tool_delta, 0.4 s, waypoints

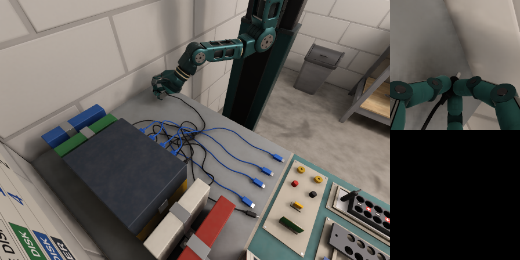R -150 494 639, -68 64 37, 11 -40 91, 7, tips 0 -14 152, 6 3 149, -13 7 152. Base. Camera 542, 2 77 64, 100 -3 0

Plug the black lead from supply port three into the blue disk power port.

R550447504530521465493t500508497i496498498m510493495 B500500500
